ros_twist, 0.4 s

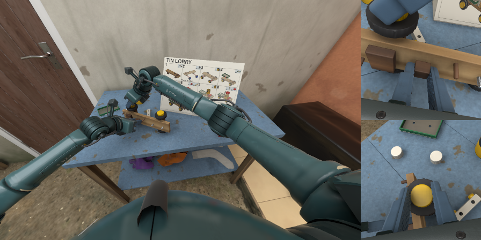R 617 146 131, 35 57 -75, 86 -52 1, 29. L 559 131 63, 70 -41 -58, -51 -86 0, 19. Base. Head -9 43. Camera 110 -13 468, 72 -11 -69, -16 -99 0

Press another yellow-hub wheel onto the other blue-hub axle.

right_twist: {linear: {x: 0.000, y: 0.001, z: -0.028}, angular: {x: 0.00, y: 0.00, z: 0.00}}
right_gripper: {position: 0.018}
left_twist: {linear: {x: 0.000, y: 0.000, z: 0.000}, angular: {x: 0.00, y: 0.00, z: 0.00}}
left_gripper: {position: 0.000}
cmd_vel: {linear: {x: 0.000, y: 0.000}, angular: {z: 0.000}}
head: {pan: 0.00, tilt: 0.00}
